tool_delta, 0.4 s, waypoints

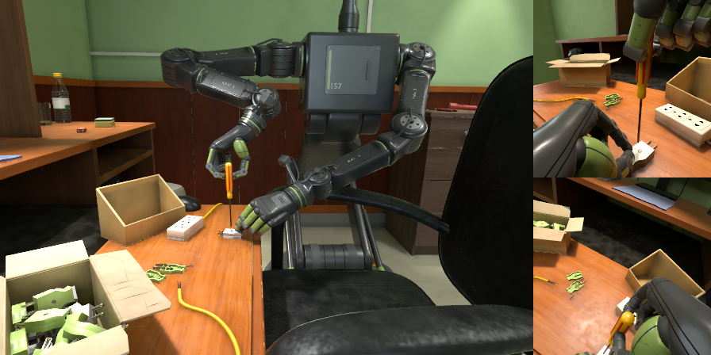R -89 197 757, 5 94 -35, -98 -1 -18, 5, tips 18 31 108, 18 57 109, 7 45 63, -10 43 56, -22 42 51. L -58 315 749, -67 73 12, 48 31 82, 0, tips 18 -37 120, 19 -49 124, 6 -45 63, -10 -43 56, -22 -42 51. Camera 342, 0 24 97, 100 -1 0

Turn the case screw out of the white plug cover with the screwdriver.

R499500503500499501495t499500497i502493496m500500500r500500500l501500500 L499501501500500500500t498501501i499503499m500501501r500500500l500500500
